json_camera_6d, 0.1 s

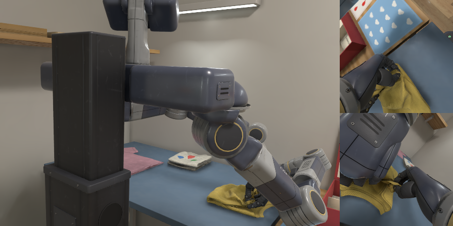R 332 289 1080, -32 87 36, -72 -47 50, 0, tips 16 50 120, 23 59 126, 4 57 126, -12 51 121, -28 53 109. L 265 301 977, -43 80 43, -67 -60 45, 0, tips 16 -47 121, 20 -60 126, 4 -57 125, -12 -51 122, -28 -52 110. Base. Camera 484, 4 -99 -16
{"right": {"position": [0.332, 0.289, 1.080], "rotation": [-0.611, 0.096, -0.786, -0.722, -0.475, 0.503], "gripper": 0.000, "thumb": [0.016, 0.050, 0.120], "index": [0.023, 0.059, 0.126], "middle": [0.004, 0.057, 0.126], "ring": [-0.012, 0.051, 0.121], "little": [-0.028, 0.053, 0.109]}, "left": {"position": [0.265, 0.301, 0.977], "rotation": [-0.611, 0.096, -0.786, -0.668, -0.595, 0.446], "gripper": 0.000, "thumb": [0.016, -0.047, 0.121], "index": [0.020, -0.060, 0.126], "middle": [0.004, -0.057, 0.125], "ring": [-0.012, -0.051, 0.122], "little": [-0.028, -0.052, 0.110]}, "base": [0.000, 0.000, 0.000]}

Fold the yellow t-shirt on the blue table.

{"right": {"position": [0.337, 0.291, 1.077], "rotation": [-0.611, 0.097, -0.786, -0.718, -0.486, 0.498], "gripper": 0.000, "thumb": [0.019, 0.072, 0.108], "index": [0.020, 0.038, 0.117], "middle": [0.005, 0.046, 0.121], "ring": [-0.012, 0.051, 0.121], "little": [-0.028, 0.053, 0.109]}, "left": {"position": [0.269, 0.303, 0.974], "rotation": [-0.611, 0.099, -0.786, -0.677, -0.581, 0.453], "gripper": 0.000, "thumb": [0.019, -0.072, 0.107], "index": [0.020, -0.037, 0.116], "middle": [0.004, -0.047, 0.120], "ring": [-0.012, -0.051, 0.122], "little": [-0.028, -0.052, 0.110]}, "base": [0.000, 0.000, 0.000]}
